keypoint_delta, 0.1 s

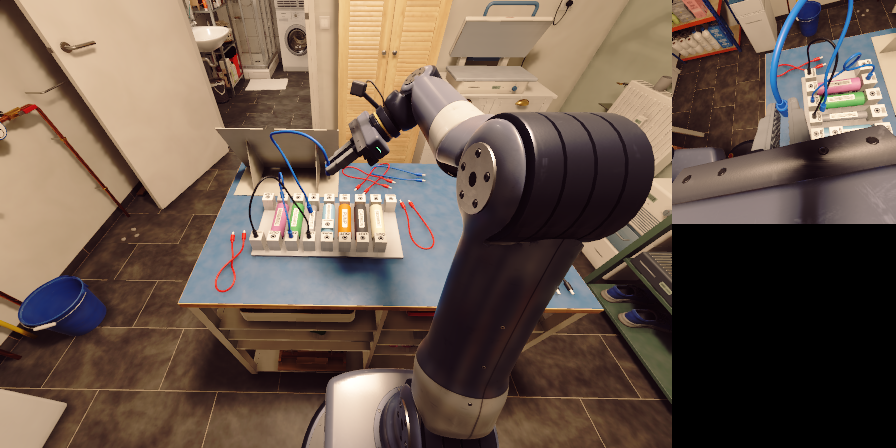R -8 330 475, -76 64 -9, -13 -1 99, 13. Base. Camera 692, 0 74 68, 100 0 0

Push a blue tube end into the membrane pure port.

R500501497497497516501498492 B500500500
